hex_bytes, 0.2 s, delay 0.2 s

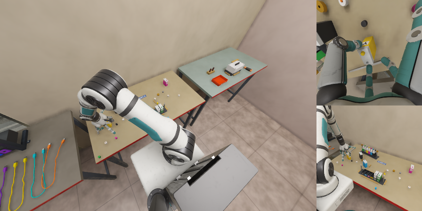R -426 780 376, -5 97 22, -85 7 -51, 65, tips 0 -40 147, 113 -37 129, 24 33 147, -24 33 147, -113 -37 129. Base. Camera 861, 0 82 58, 100 0 0

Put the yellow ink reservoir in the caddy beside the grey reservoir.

7FC804803800800800B9A8008457D57CC80F82D7D87CB7E68217CA7E3841814835800800800
